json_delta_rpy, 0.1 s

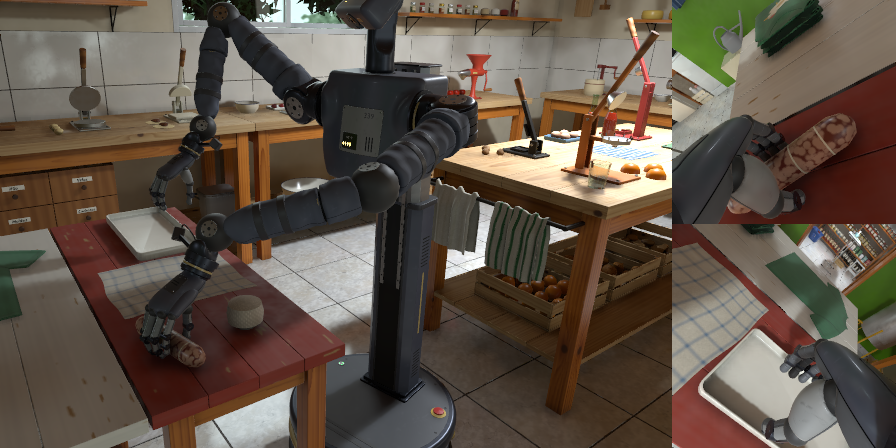R 373 -437 114, 0 0 -100, 99 -15 0, 61, tips 15 9 124, 21 85 125, 4 85 125, -12 86 122, -27 87 109. L 702 6 20, 0 0 -100, -100 5 0, 50, tips 15 -14 125, 21 -79 126, 4 -79 125, -12 -80 122, -27 -81 109. Base. Camera 1181 794 588, -73 -59 -35, -64 77 2

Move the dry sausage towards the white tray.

{"left": {"grip": 0.32, "thumb": {"thumb_x": 0.1, "thumb_y": -3.0, "thumb_z": 0.1}, "index": {"index_x": 0.0, "index_y": 3.2, "index_z": 0.1}, "middle": {"middle_x": 0.0, "middle_y": 2.1, "middle_z": 0.1}, "ring": {"ring_x": 0.0, "ring_y": 3.2, "ring_z": 0.1}, "little": {"little_x": 0.0, "little_y": -1.4, "little_z": 0.2}}}
